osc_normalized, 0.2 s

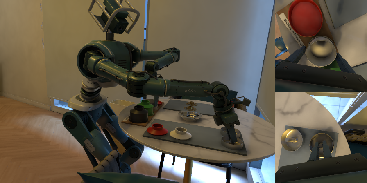R 691 -282 791, 38 13 -92, 34 -94 1, 13. L 269 42 799, 0 0 -100, 77 -64 0, 100. Base. Camera 556 -1164 1159, -28 93 -24, 95 30 4

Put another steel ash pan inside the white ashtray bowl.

[-0.008, 0.008, 0.046, -0.004, 0.004, 0.006, 0.84, 0.041, 0.016, 0.156, 0.000, 0.000, 0.000, -0.62, 0.000, 0.000, 0.000]
